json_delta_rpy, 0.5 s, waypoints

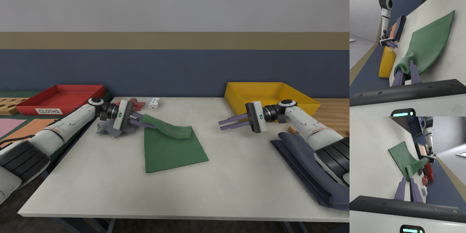R 614 -214 75, 2 94 -35, 50 30 82, 15. L 622 90 74, -2 -94 -35, -48 32 -82, 15. Base. Head 0 36. Camera 158 0 450, 81 0 -58, 0 -100 0

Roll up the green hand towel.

{"right": {"position": {"x": -18.9, "y": 19.0, "z": 1.1}, "rotation": {"roll": -8.6, "pitch": 4.1, "yaw": -5.6}, "grip": 0.19}, "left": {"position": {"x": 5.2, "y": 5.0, "z": -7.4}, "rotation": {"roll": 10.4, "pitch": 7.4, "yaw": 10.6}, "grip": 0.16}, "base": {"forward": -0.1, "left": 0.0, "turn_left": 0.0}, "head": {"pan": -0.1, "tilt": 0.0}}
